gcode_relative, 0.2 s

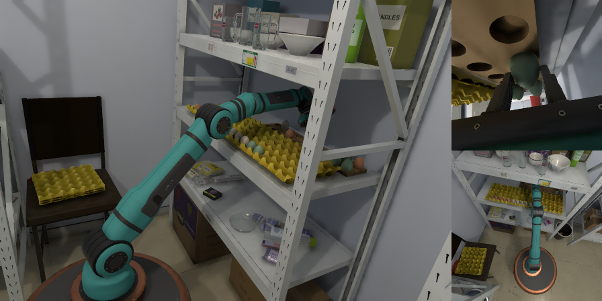R 367 -903 948, -68 -19 -71, 27 -96 -1, 40. Base. Camera -827 -140 1410, 89 -24 -39, -22 -97 10

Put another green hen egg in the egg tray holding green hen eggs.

G91 G1 X-1.7 Y3.1 Z25.2 A0.0 B0.0 C0.0 S38.5
